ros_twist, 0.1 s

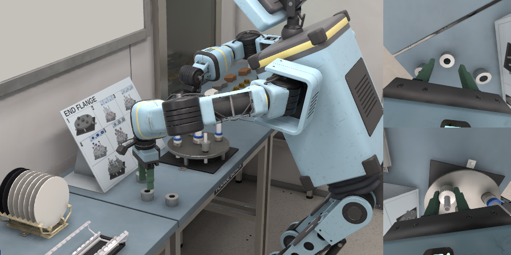R 504 -58 81, 0 1 -100, -91 -41 0, 34. L 453 365 64, 0 0 -100, 78 -62 0, 59. Base. Camera -411 1769 908, 42 -83 -37, -90 -45 -1

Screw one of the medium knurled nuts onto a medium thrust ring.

right_twist: {linear: {x: -0.001, y: 0.000, z: 0.000}, angular: {x: 0.01, y: -0.06, z: -2.01}}
right_gripper: {position: 0.025}
left_twist: {linear: {x: 0.000, y: 0.000, z: 0.000}, angular: {x: 0.00, y: 0.00, z: 0.00}}
left_gripper: {position: 0.059}
cmd_vel: {linear: {x: 0.000, y: 0.000}, angular: {z: 0.00}}
